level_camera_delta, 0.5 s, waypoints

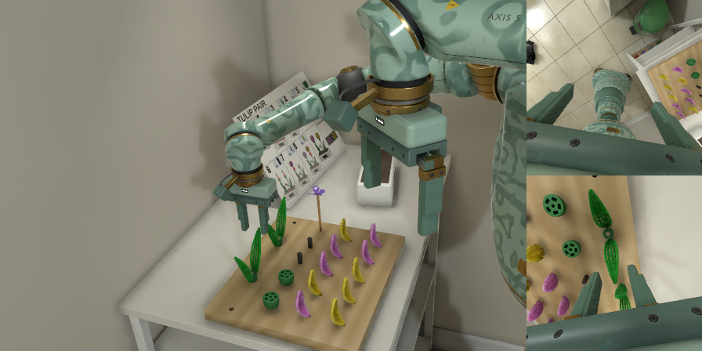R -87 674 1030, 0 100 1, -90 0 43, 38. L 127 346 563, 0 100 0, -34 0 94, 110. Base. Camera 817, -5 47 88, 100 10 0

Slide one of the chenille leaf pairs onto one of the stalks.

R502549501499500502500 L500500500 B500500500
